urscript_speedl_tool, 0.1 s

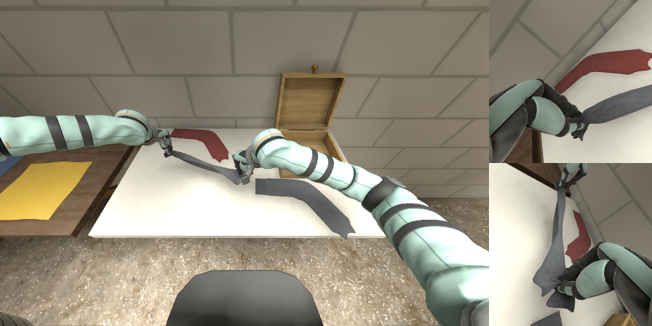R -9 432 334, 0 100 1, -61 0 79, 0, tips 13 31 105, 18 42 105, 4 40 105. L -285 434 441, 0 100 0, 5 0 -100, 0, tips 14 -31 105, 18 -42 106, 5 -40 105. Base. Head 0 45. Camera 1428, 0 76 66, 100 0 0

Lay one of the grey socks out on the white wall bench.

speedl(in_tool([-0.208, -0.180, 0.000, 0.01, 0.00, 0.10]), a=5) # right
rq_move(255) # right
set_thumb([0.000, 0.000, 0.000]) # right
set_index([0.000, 0.000, 0.000]) # right
set_middle([0.000, 0.000, 0.000]) # right
speedl(in_tool([0.276, 0.004, 0.007, 0.00, 0.00, 0.00]), a=5) # left
rq_move(255) # left
set_thumb([0.000, 0.000, 0.000]) # left
set_index([0.000, 0.000, 0.000]) # left
set_middle([0.000, 0.000, 0.000]) # left
set_base([0.000, 0.000, 0.00])
set_head([0.00, 0.00])
